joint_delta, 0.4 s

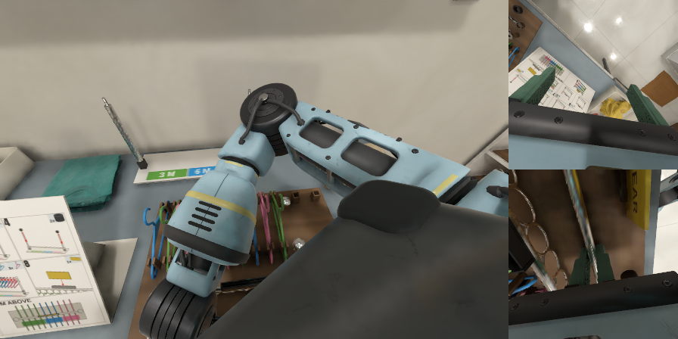R joints 118 5 -115 124 74 -71 63, 275 2 27, 1 0 -100, -86 50 -1, 11. L joints 47 124 12 106 132 -107 21, 314 443 461, 0 0 -100, 0 100 0, 110. Torso joints 376. Base. Head -37 47. Camera 189 -48 538, 54 -41 -73, -61 -80 0

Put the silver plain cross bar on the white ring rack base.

R538521545527554479487489 B500500500
